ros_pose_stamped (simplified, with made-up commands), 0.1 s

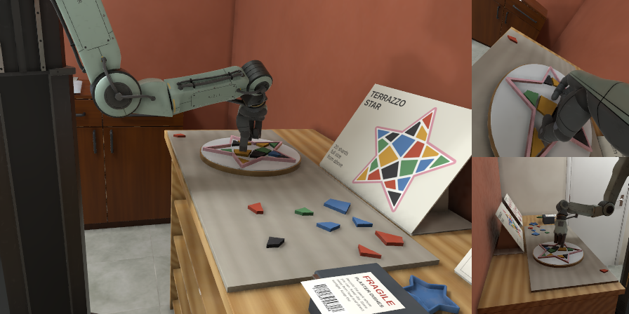R 205 500 53, 1 0 -100, -58 82 0, 24, tips 22 26 129, 22 86 131, 8 52 89, -13 49 80. Base. Camera 854 -368 409, -58 74 -34, 77 63 7
pose: {position: {x: 0.2049, y: 0.5001, z: 0.0527}, orientation: {x: -0.304, y: 0.953, z: 0.001, w: 0.003}}
gripper: {position: 0.0245}
thumb: {thumb_x: 0.0225, thumb_y: 0.0259, thumb_z: 0.1288}
index: {index_x: 0.0225, index_y: 0.0863, index_z: 0.1309}
middle: {middle_x: 0.0080, middle_y: 0.0525, middle_z: 0.0891}
ring: {ring_x: -0.0134, ring_y: 0.0486, ring_z: 0.0796}
base: {forward: 0.0000, left: 0.0000, turn_left: 0.000}

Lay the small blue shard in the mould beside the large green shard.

pose: {position: {x: 0.2386, y: 0.4841, z: 0.0636}, orientation: {x: -0.283, y: 0.959, z: 0.002, w: -0.001}}
gripper: {position: 0.0190}
thumb: {thumb_x: 0.0225, thumb_y: 0.0299, thumb_z: 0.1288}
index: {index_x: 0.0225, index_y: 0.0828, index_z: 0.1309}
middle: {middle_x: 0.0080, middle_y: 0.0527, middle_z: 0.0896}
ring: {ring_x: -0.0134, ring_y: 0.0486, ring_z: 0.0798}
